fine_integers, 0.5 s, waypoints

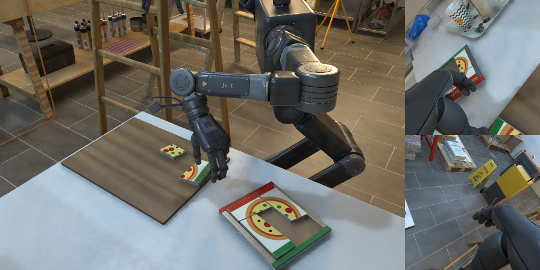R 431 63 320, 0 0 -100, 100 0 0, 96, tips 15 -12 123, 21 106 124, 4 106 125, -13 107 122, -28 104 102. L 284 585 75, -2 1 -100, 58 -82 -2, 64, tips 15 -7 124, 24 -87 125, 7 -86 125, -10 -40 66, -21 -39 59. Base. Camera 287 1264 654, 1 -82 -57, -100 -1 0
43137,6330,32042,22203,22219,-81,9600,1494,-1202,12307,2111,10563,12424,395,10632,12533,-1255,10667,12163,-2815,10435,10223,28414,58536,7463,-29751,-9449,269,6432,1497,-709,12422,2391,-8654,12533,653,-8628,12525,-973,-4015,6590,-2146,-3941,5931,0,0,0

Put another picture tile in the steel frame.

43171,6322,32025,22208,22223,-83,9600,1492,-1200,12307,2113,10562,12425,393,10631,12533,-1256,10666,12164,-2816,10434,10224,30477,56066,7255,-28633,-12723,150,6516,1473,-672,12423,2390,-8673,12533,651,-8584,12527,-976,-4006,6586,-2175,-3972,5861,-2,1,2
